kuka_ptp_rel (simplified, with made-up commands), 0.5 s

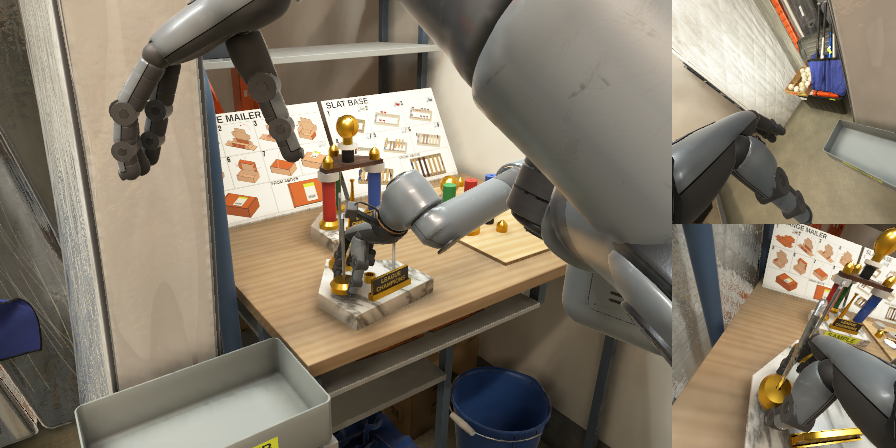R joints 59 30 -78 110 24 -89 126, 535 70 55, 12 31 -94, 89 -46 -4, 33, tips 17 8 123, 26 70 125, 6 45 63, -13 42 57. L joints 100 147 -60 124 -84 100 -132, 292 441 408, 0 -1 -100, -64 -77 1, 96, tips 17 13 122, 29 -106 123, 6 -107 125, -18 -107 121. Torso joints 605. Base. Camera -77 650 509, 68 -62 -38, -68 -73 -3

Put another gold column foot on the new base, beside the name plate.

R: PTP_REL {A1 -0.44, A2 -0.42, A3 -0.55, A4 -1.00, A5 -0.67, A6 0.79, A7 0.13}
R: GRIP(17.9)
R: SET_thumb({thumb_x -0.4, thumb_y -3.9, thumb_z 0.5})
R: SET_index({index_x 0.0, index_y 3.8, index_z 1.2})
L: PTP_REL {A1 -0.05, A2 -0.08, A3 -0.04, A4 -0.07, A5 -0.04, A6 -0.04, A7 0.01}
